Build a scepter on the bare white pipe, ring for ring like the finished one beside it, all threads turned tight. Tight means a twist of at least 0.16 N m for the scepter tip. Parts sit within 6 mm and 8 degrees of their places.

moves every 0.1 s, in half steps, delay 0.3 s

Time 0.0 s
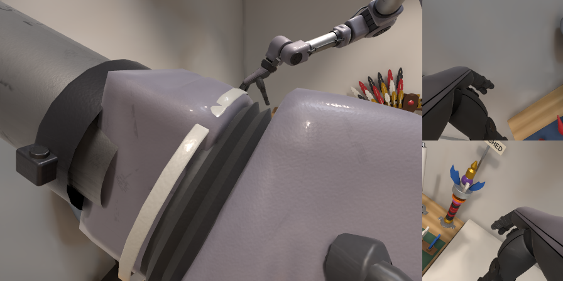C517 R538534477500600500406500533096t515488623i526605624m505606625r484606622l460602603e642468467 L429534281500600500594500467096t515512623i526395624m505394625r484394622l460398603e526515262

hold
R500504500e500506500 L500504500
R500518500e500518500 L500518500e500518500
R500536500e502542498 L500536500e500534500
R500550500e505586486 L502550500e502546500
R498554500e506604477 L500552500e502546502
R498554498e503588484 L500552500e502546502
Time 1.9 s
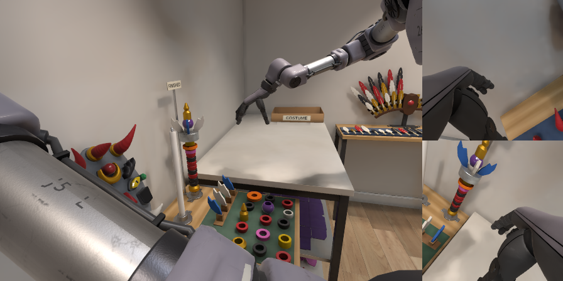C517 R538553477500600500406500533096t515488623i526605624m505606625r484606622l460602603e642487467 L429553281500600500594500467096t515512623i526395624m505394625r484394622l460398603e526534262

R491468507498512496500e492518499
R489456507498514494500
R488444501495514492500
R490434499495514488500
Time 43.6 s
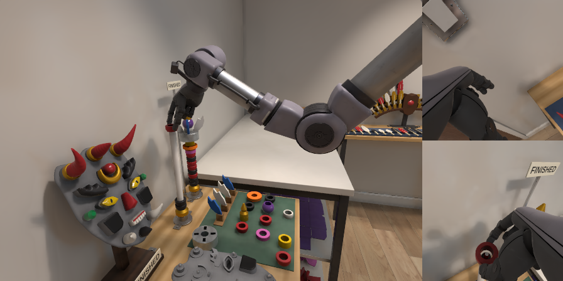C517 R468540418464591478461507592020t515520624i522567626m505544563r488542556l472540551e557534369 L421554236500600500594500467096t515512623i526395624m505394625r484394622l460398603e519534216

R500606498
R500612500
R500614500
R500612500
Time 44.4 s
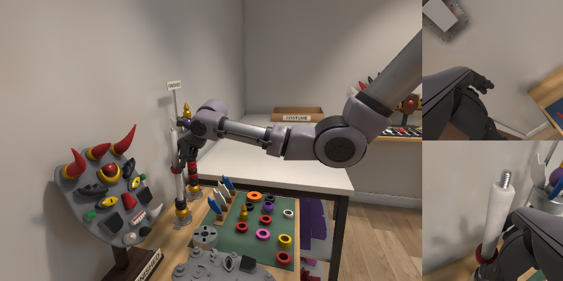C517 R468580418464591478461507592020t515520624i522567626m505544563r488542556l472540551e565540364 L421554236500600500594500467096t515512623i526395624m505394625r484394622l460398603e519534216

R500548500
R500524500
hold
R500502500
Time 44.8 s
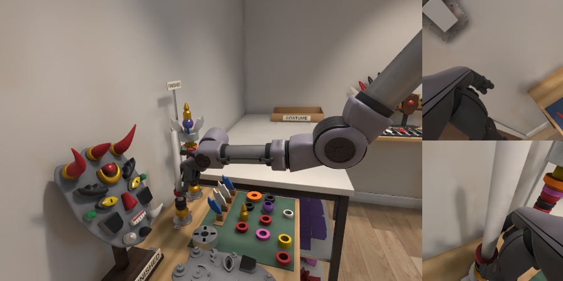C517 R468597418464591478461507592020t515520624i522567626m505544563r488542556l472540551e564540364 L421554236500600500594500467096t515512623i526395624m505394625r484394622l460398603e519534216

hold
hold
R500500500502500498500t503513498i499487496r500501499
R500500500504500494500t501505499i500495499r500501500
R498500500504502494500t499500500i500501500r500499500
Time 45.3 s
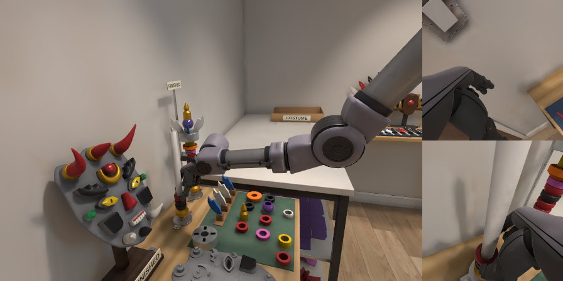C517 R468599418463591478461506592020t515520624i522567626m505544563r488542556l472540551e564539364 L421554236500600500594500467096t515512623i526395624m505394625r484394622l460398603e519534216

R500498500504500494500t499499500r500499501
R514484505i500501500
R533468511500496500500t500499500
R558458522500486500500t500497500i500502500
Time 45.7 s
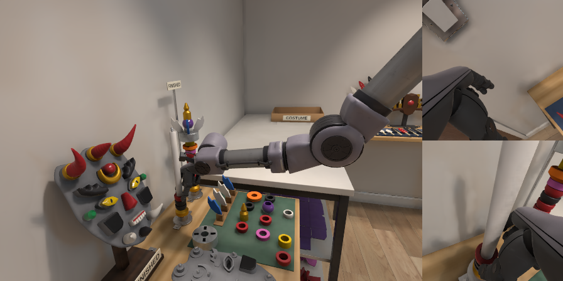C517 R468599419466592480462506592023t515519624i522568626m505544563r488542556l472540551e562539363 L421553236500600500594500467096t515512623i526395624m505394625r484394622l460398603e519534216

R576460528498476500500t501494500i501508500m500499503r500499502l500499502
R591474533498466500500t500492500i501512500m500500506r500499505l501498505
R597494532498456502500t500492500i501511500m500499507r500498506l501498506
R601512530498448502500t500496500m500500506r500499506l500499505
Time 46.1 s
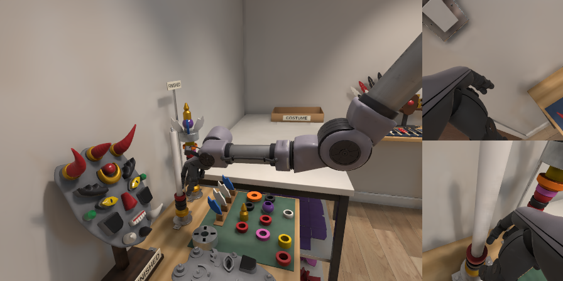C517 R474594421468593479458506591024t515518624i522569626m505544563r488542557l472540551e569542365 L421553236500600500594500467096t515512623i526395624m505394625r484394622l460398603e519534216

R601524530496446502500t500499500m500500505r500500504l500500504
R599528532496446500500t500501500r500500503
R597530530496446500500m500500502
R595536529496444500500l500500501
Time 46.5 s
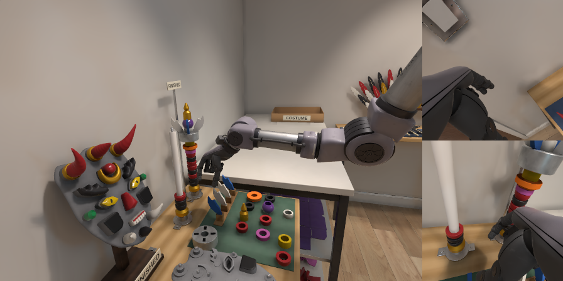C517 R496593427476592469431506572039t515509624i524582626m505543571r489540564l473538557e596543381 L421554236500600500594500467096t515512623i526395624m505394625r484394622l460398603e519534216

R590544525496446502500
R574558516498452502500
R555572506498458502500
R528570494498470500500
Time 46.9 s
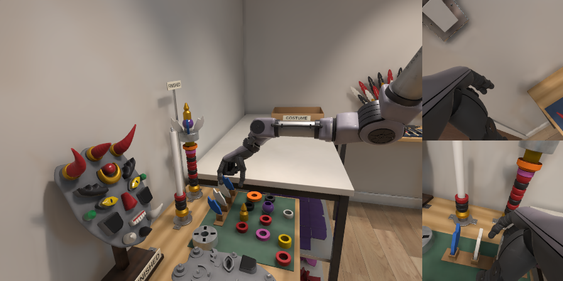C517 R514598432488591461411507544038t515510624i524582626m505543574r489540566l473538559e606538392 L421554236500600500594500467096t515512623i526395624m505394625r484394622l460398603e519534216

R511554491498482500500
R504530494500490500500
hold
hold
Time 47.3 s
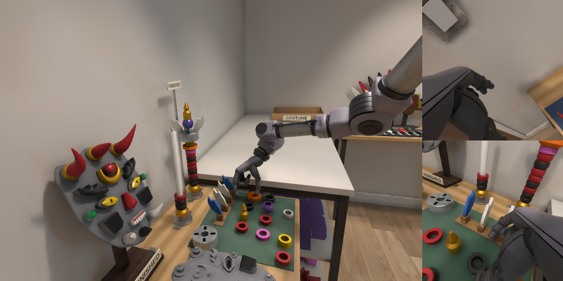C517 R526613433499591457401506515038t515510624i524582626m505543574r489540566l473538560e598534397 L421553236500600500594500467096t515512623i526395624m505394625r484394622l460398603e519534216

hold
R500510494t500501500i500499500
R501522486t500504500i500495500
R501524484
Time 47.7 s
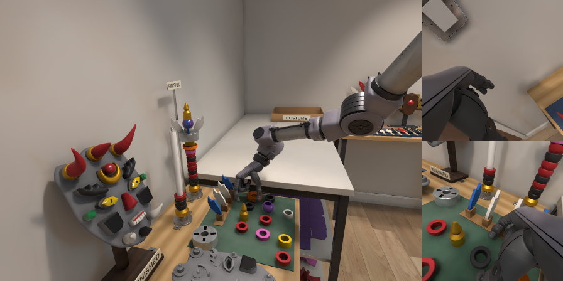C517 R526615432500591458401506512038t515510624i524582626m505543574r489540566l473538560e596534396 L421554236500600500594500467096t515512623i526395624m505394625r484394622l460398603e519534216

R499520488t500504500i500495500
R500510496t500503500i499495500
Rt500503500i499494500
Rt500503500i499494500
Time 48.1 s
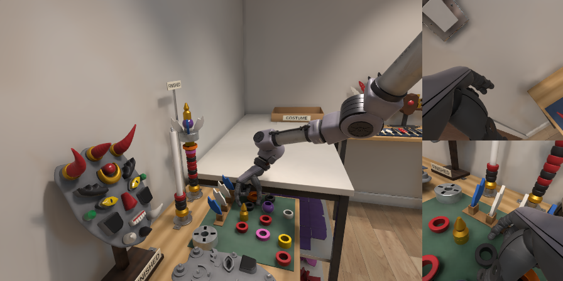C517 R526619430500591457401506512032t515514624i523578626m505543574r489540566l473538560e595535395 L421554236500600500594500467096t515512623i526395624m505394625r484394622l460398603e519534216

Rt500504500i499494500
Rt500504500i499494500
Rt500504500i499494500
Rt500501500i500498499
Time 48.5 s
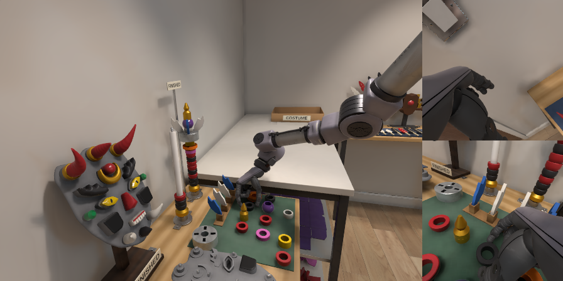C517 R526620429500591458401506512025t515517624i523570626m505543574r489540566l473538560e595535395 L421554236500600500594500467096t515512623i526395624m505394625r484394622l460398603e519534216

Rt500507499i499493498m500500499r500500499l500500499
R500498500t501514498i499487496m500500497r500500497l500500497
R498478500500504500500t502518496i499483494
R496452500500508500500i499484495m500500497r500500497
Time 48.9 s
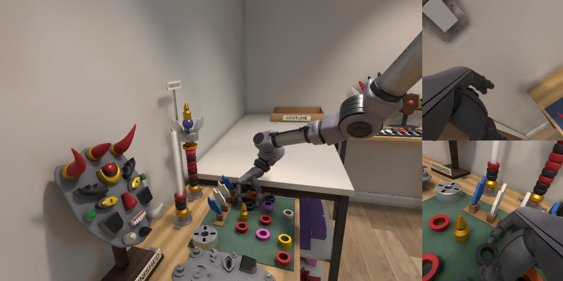C517 R526620429500591458401506512022t515518624i522567626m505543574r489540566l473538559e595535395 L421554236500600500594500467096t515512623i526395624m505394625r484394622l460398603e519534216

R488424499500514500500t503518496i499483494m500500497r500500497l500500498
R478406496500520500500i499483495m500500497l500500498
R463400491500524500500m500500497r500500497l500500498
R455402490498528500500m500500497r500501497l500500498
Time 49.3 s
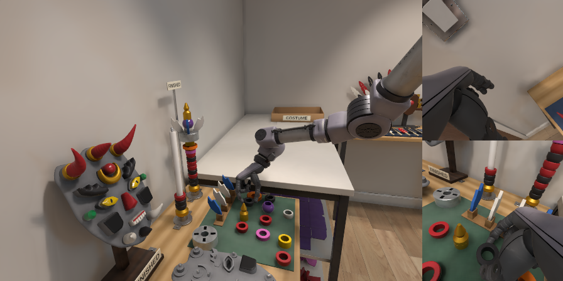C517 R525611430498591458402506518020t514520624i522566625m505544570r489540562l473538556e604536395 L421554236500600500594500467096t515512623i526395624m505394625r484394622l460398603e519534216

R449404488498530500500
R449404490498532500500m500500497r500501498l500501498
R447402488500532500500
R447402488500532502500
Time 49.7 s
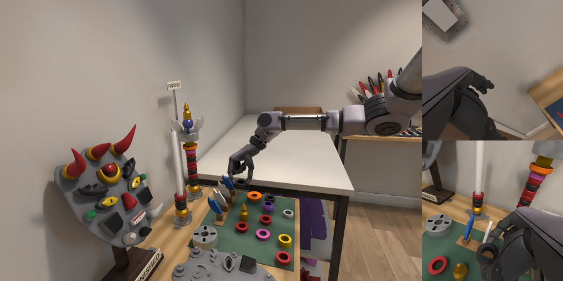C517 R517591428491591459407507536020t514520624i522566626m505544566r488541558l473538554e612535396 L421553236500600500594500467096t515512623i526395624m505394625r484394622l460398603e519534216

R447404488500532502500m500501498r500501499l500501499
R447404488498532500500
R447404488498532500500
R447402490500532500500t504518496r500501499l500501499
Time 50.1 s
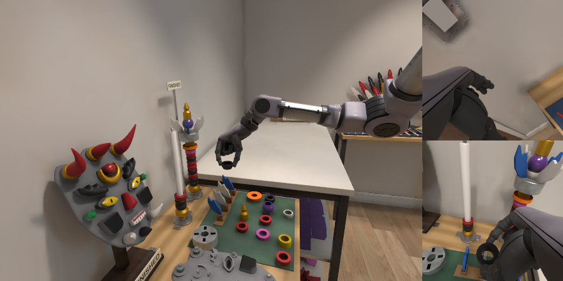C517 R506571426481591463417506556020t514520624i522566626m505544564r488541557l473539552e608536394 L421554236500600500594500467096t515512623i526395624m505394625r484394622l460398603e519534216

R449404488500532500500
R447404488500530500500
R441410487500530500500
R431420485500532500500
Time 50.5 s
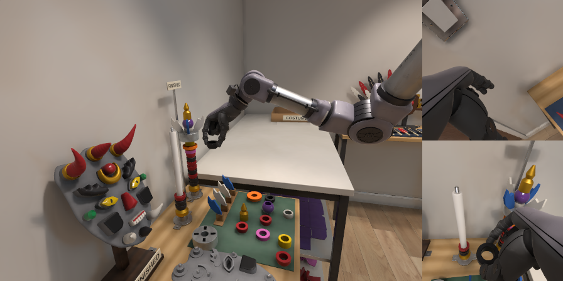C517 R495551424473591467432506573021t514520624i522567626m505545563r488543556l472540551e594538390 L421554236500600500594500467096t515512623i526395624m505394625r484394622l460398603e519534216

R418444482500534498500
R410468481500530498500
R422494482500522498500
R441506487502514500500
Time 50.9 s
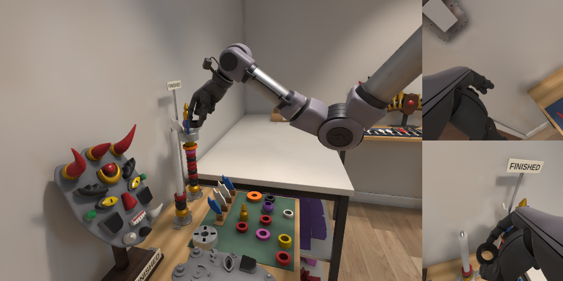C517 R481535421466590474451506587021t515520624i522567626m505545563r488543556l472540551e568536379 L421554236500600500594500467096t515512623i526395624m505394625r484394622l460398603e519534216

R469510492502508500500
R488504497
hold
hold
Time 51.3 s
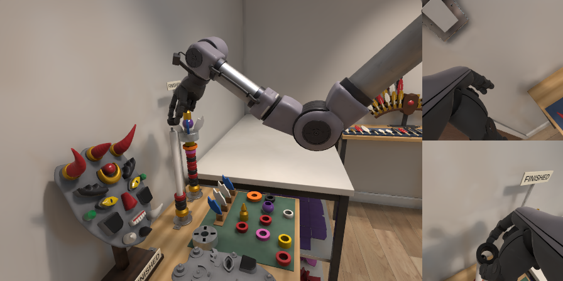C517 R468534418464591478461507592021t515520624i522567626m505545563r488543556l472540551e555532370 L421553236500600500594500467096t515512623i526395624m505394625r484394622l460398603e519534216

R500518498
R498534498
R498540498
R498536500
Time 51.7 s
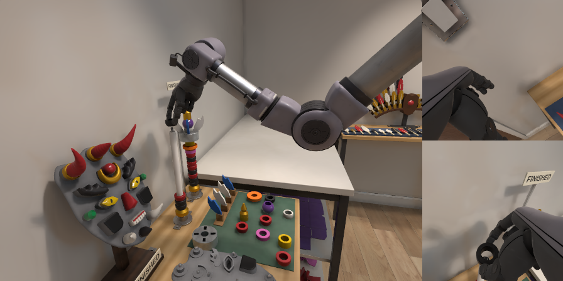C517 R468535418464591479462506592021t515520624i522567626m505545563r488543556l472540551e555532369 L421553236500600500594500467096t515512623i526395624m505394625r484394622l460398603e519534216

R500548500
R502562500
R502586498
R500598500
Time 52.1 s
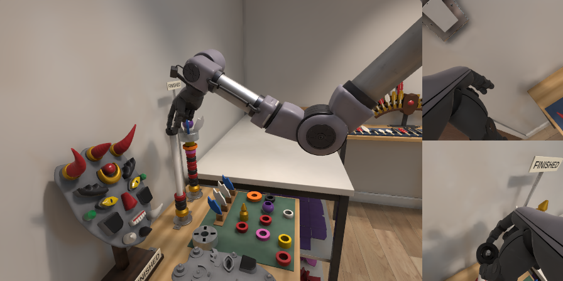C517 R468543418464591479462506592021t515520624i522567626m505545563r488543556l472540551e558535368 L421553236500600500594500467096t515512623i526395624m505394625r484394622l460398603e519534216

R500608500
R500610500
R500610500
R500604500
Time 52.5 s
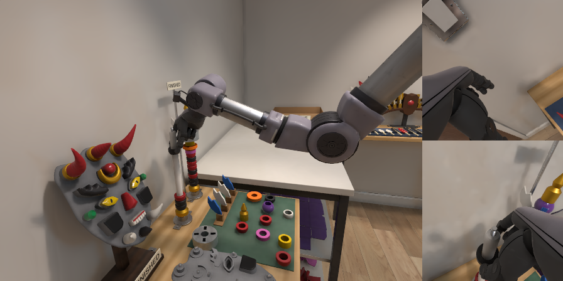C517 R468562418464591478461507592020t515520624i522567626m505545563r488543556l472540551e563539365 L421553236500600500594500467096t515512623i526395624m505394625r484394622l460398603e519534216

R502600500
R502588500
R500568500
R498546498
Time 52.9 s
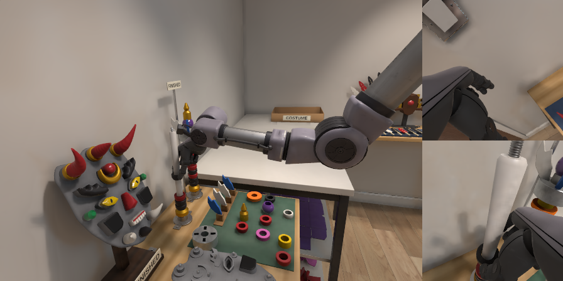C517 R468584418464591478461507592020t515520624i522567626m505545563r488543556l472540551e565540363 L421554236500600500594500467096t515512623i526395624m505394625r484394622l460398603e519534216

R498524500
R500506500
hold
hold
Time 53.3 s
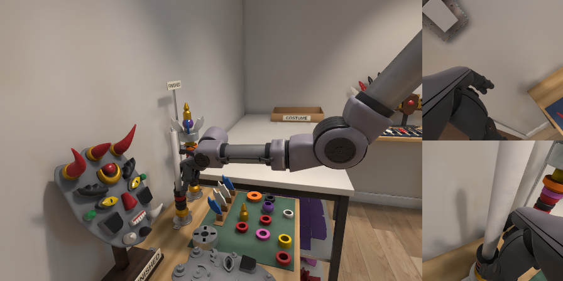C517 R468595418464591478461506592020t515521624i522567626m505545563r488543556l472540551e564540363 L421554236500600500594500467096t515512623i526395624m505394625r484394622l460398603e519534216

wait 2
R500502498500500498500t503516497i498483495
R500502498502500496500t501507499i499492498
R500500498504500494500t500499500i500501500
R504500500504500494500
R522492504502498496500i500501500
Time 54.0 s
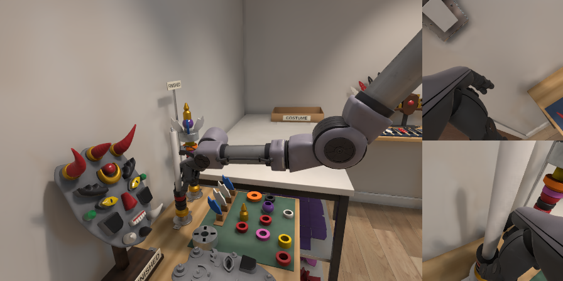C517 R468595418464591479462506592021t515520624i522567626m505545563r488543556l472540551e564540363 L421554236500600500594500467096t515512623i526395624m505394625r484394622l460398603e519534216

R549484508500494498500t500499500
R580486498500486500500t500498500i500501500
R594494476500476500500t500495500i500505499m500500502r500499502l500499501
R597508452498468500500t500492500i501511499m500499506r500499505l500499504
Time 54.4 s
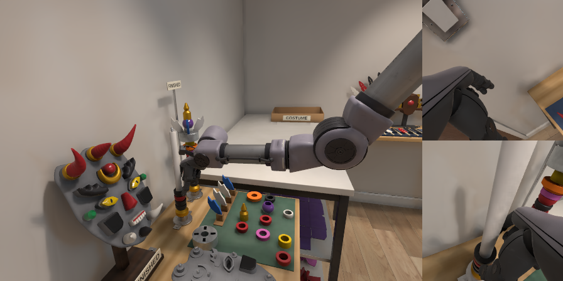C517 R472593419467592480460506592024t515519624i523570626m505545563r488543556l472540551e568542363 L421553236500600500594500467096t515512623i526395624m505394625r484394622l460398603e519534216

R592518441498464500500t500490500i501512500r500497506l501498505
R591526433498462500500t500494500m500500506r500498506l501498506
R589528433496462502500t500498500m500500506r500499505l500499504
R589528433496460502500t500501500m500500505r500500504l500500503
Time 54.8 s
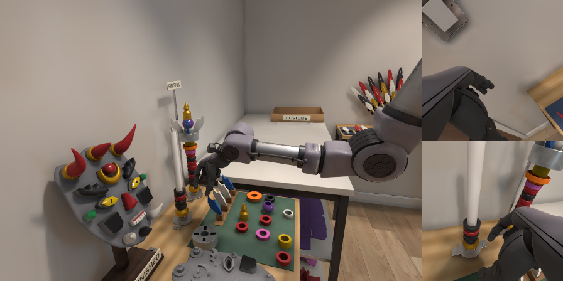C517 R492594411472592474443506582035t515511624i523579625m505544567r488541560l473539554e590550362 L421553236500600500594500467096t515512623i526395624m505394625r484394622l460398603e519534216

R589528433498460500500
R587528433498462500500l500500501
R587528433496462502500m500500501
R591528431496460502500
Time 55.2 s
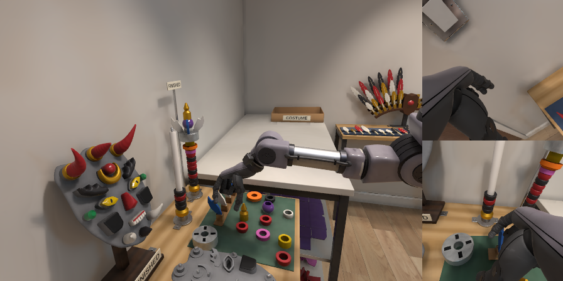C517 R510600397480592466423506563039t515509624i524583626m505544573r489540566l473538559e612551360 L421554236500600500594500467096t515512623i526395624m505394625r484394622l460398603e519534216

R589528433496462500500
R583532433496462500500
R573536438498466500500
R552544452498474500500
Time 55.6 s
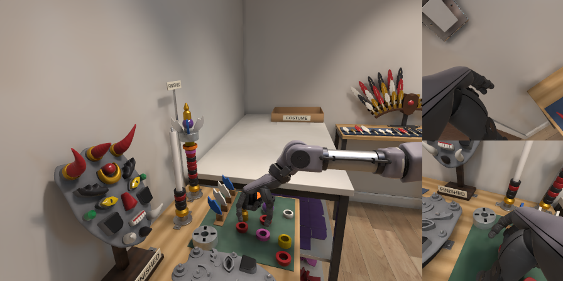C517 R529605382489591461409506541039t515510624i524583626m505544574r489540566l473538559e630548358 L421554236500600500594500467096t515512623i526395624m505394625r484394622l460398603e519534216

R526546470498484500500
R507532487498490500500
hold
hold
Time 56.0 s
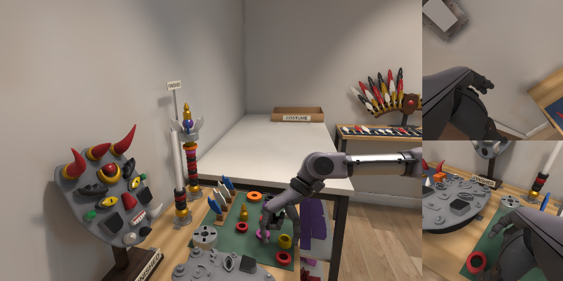C517 R540613372496591458403507523039t515510624i524583626m505544574r489540566l473538559e637546355 L422554236500600500594500467096t515512623i526395624m505394625r484394622l460398603e519534216

hold
R497512492t500501500i500499500
R497522486t500505500i499495500
R497526484
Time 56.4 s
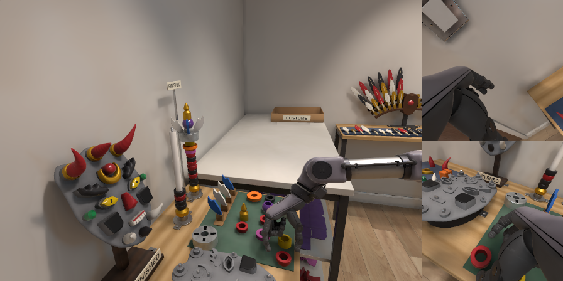C517 R541615372497591458402507521039t515510624i524583626m505544574r489540566l473538559e636546356 L421554236500600500594500467096t515512623i526395624m505394625r484394622l460398603e519534216

R499518490i499495500
R500512498t500503501i499495500
Ri499494500
R500500500t500503500i499494500
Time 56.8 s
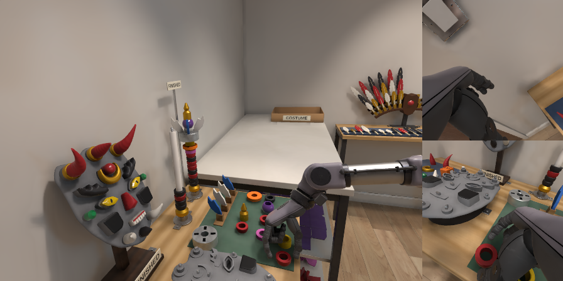C517 R540619369497591458402507521032t515514624i523578626m505544574r489540566l473538559e634548352 L421553236500600500594500467096t515512623i526395624m505394625r484394622l460398603e519534216

Rt500504500i499494500
Rt500505500i499494500
Rt500505500i499494500
Rt500503499i499496499
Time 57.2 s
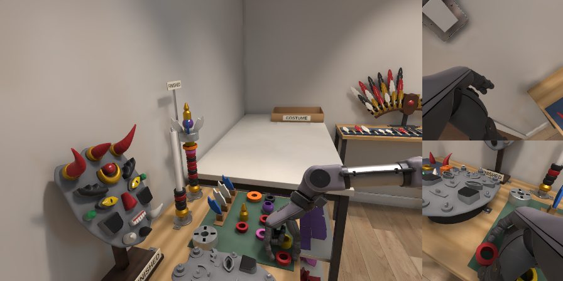C517 R540620369497591458402507521025t515517625i523571626m505544574r489540566l473538559e634548352 L421554236500600500594500467096t515512623i526395624m505394625r484394622l460398603e519534216

Rt501509498i499490497m500500498r500500498l500500499
R500496500t502516497i499485495m500500497r500500497l500500497
R498474502500504500500t502519496i499483494m500500497
R494448504500508500500t502519496i499483495m500500497r500500497
R483424513500512500500m500500497r500500497l500500498
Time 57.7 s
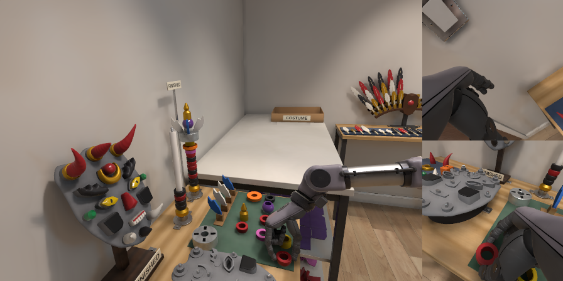C517 R540620369497591458402507521022t515519624i522567626m505544573r489540565l473538559e634548352 L421554236500600500594500467096t515512623i526395624m505394625r484394622l460398603e519534216

R468408523500516500500t503519496m500500497l500500498
R453406534500522500500m500500497r500500497l500500498
R443410539500524500500m500500497l500501498
R437414541500526500500m500500497r500501497l500501498
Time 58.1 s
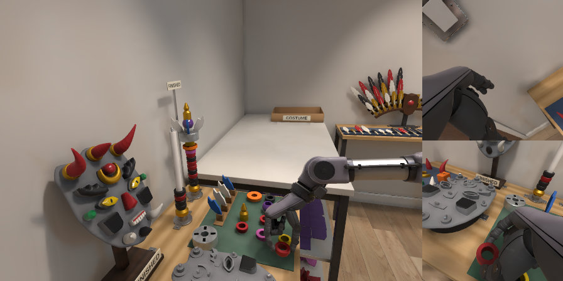C517 R538608371494591458404507527020t514520624i522567626m505544569r489540561l473538555e636547354 L421554236500600500594500467096t515512623i526395624m505394625r484394622l460398603e519534216

R435414543500526500500
R435414545500526500500m500500497r500501498l500501498
R437414545500526500500
R437416543500526500500
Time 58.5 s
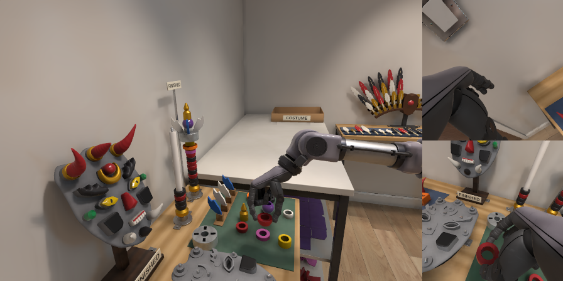C517 R528592378488591459409507541020t514520624i522567626m505544566r489540558l473539553e631548357 L421554236500600500594500467096t515512623i526395624m505394625r484394622l460398603e519534216

R437416541500526500500t504518496m500501499r500502499l500501499
R437416541502526500500
R437416543502526500500
R435414543500526500500
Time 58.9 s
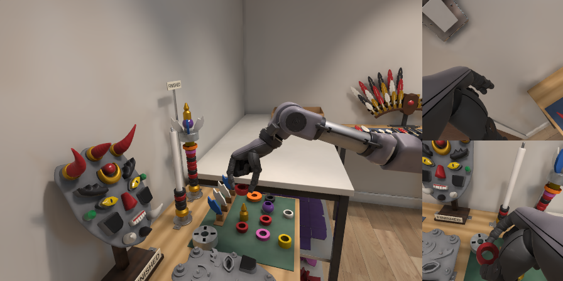C517 R514574387481590462418507557020t514520624i522567626m505544563r488541556l472539551e617550361 L421554236500600500594500467096t515512623i526395624m505394625r484394622l460398603e519534216

R435414543500524500500
R437414543500526500500
R437416543502526500500
R431420546502526500500
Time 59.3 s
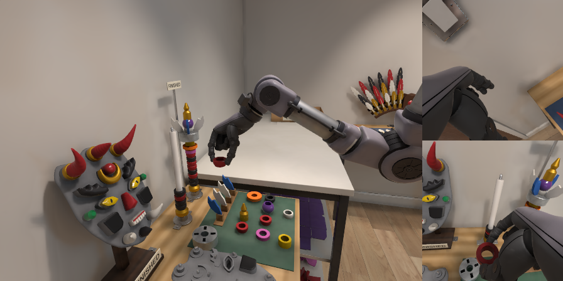C517 R499555397474590467432507573021t515520624i522567626m505545563r488543556l472540551e591549365 L421554236500600500594500467096t515512623i526395624m505394625r484394622l460398603e519534216

R426430550502526500500
R420452554500526500500
R418474555500524500500
R431496546502520500500
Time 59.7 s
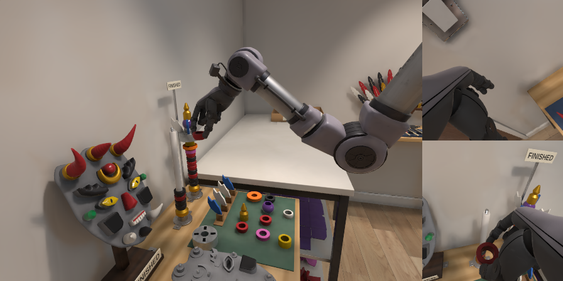C517 R488540405469591472444507583021t515520624i522567626m505545563r488543556l472540551e574544367 L421554236500600500594500467096t515512623i526395624m505394625r484394622l460398603e519534216

R449508534502514502500
R473510518
R491506507
hold
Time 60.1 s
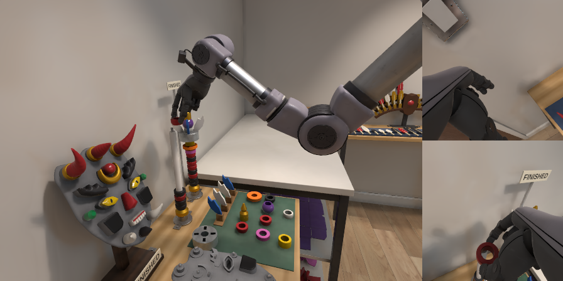C517 R470533417465591477460507591021t515520624i522567626m505545563r488543556l472540551e556532369 L421553236500600500594500467096t515512623i526395624m505394625r484394622l460398603e519534216

hold
hold
R498518500
R496536500
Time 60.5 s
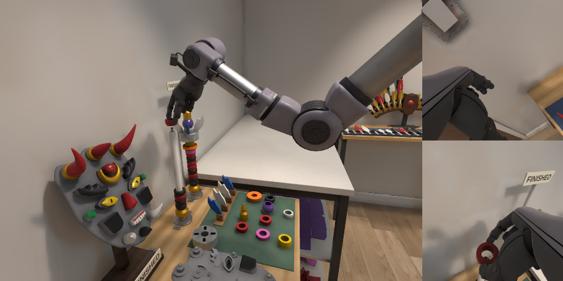C517 R468534418463591478461506592021t515520624i522567626m505545563r488543556l472540551e555532369 L421554236500600500594500467096t515512623i526395624m505394625r484394622l460398603e519534216

R498544498
R500544498
R500558500
R500576500
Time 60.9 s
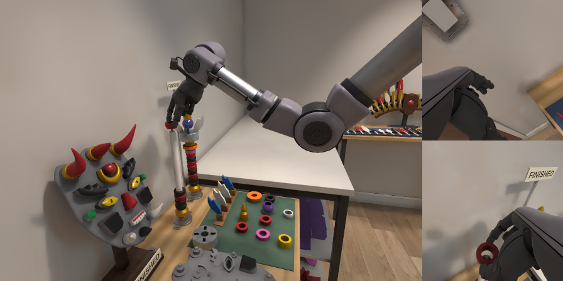C517 R468539418463591478461506592021t515520624i522567626m505545563r488543556l472540551e557533368 L421554236500600500594500467096t515512623i526395624m505394625r484394622l460398603e519534216

R502598500
R500610500
R500616500
R500618500
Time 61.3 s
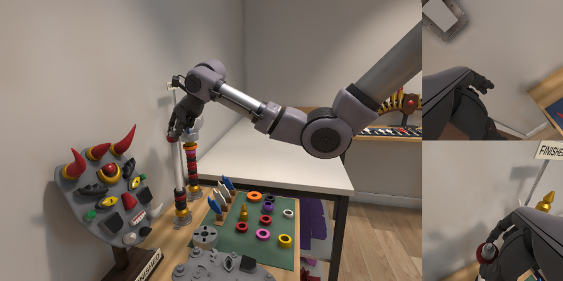C517 R468552418464591478461506592021t515520624i522567626m505545563r488543556l472540551e561537366 L421553236500600500594500467096t515512623i526395624m505394625r484394622l460398603e519534216

R500608500
R502604500
R500576500
R500550500
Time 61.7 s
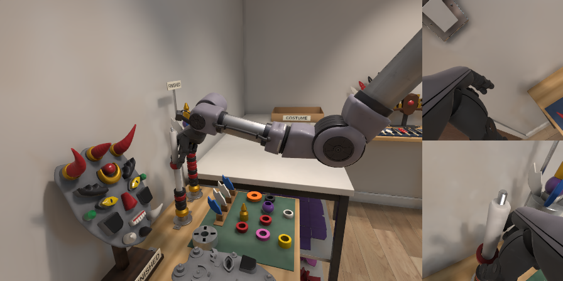C517 R468575418464591478461507592021t515520624i522567626m505545563r488543556l472540551e565540364 L421554236500600500594500467096t515512623i526395624m505394625r484394622l460398603e519534216

R500526500
hold
hold
R500502500
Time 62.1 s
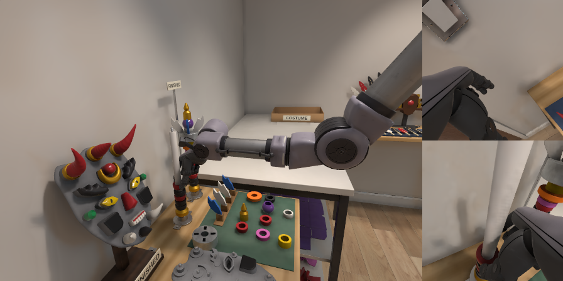C517 R468590418463590478461507592021t515520624i522567626m505545563r488543556l472540551e565540363 L421553236500600500594500467096t515512623i526395624m505394625r484394622l460398603e519534216

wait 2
Ri499482494
Rt503516497i499483495
R500500500500500498500t501507499i499492498
R500500500502500496500t499500500i500501500
R498500498504500494500t500499500
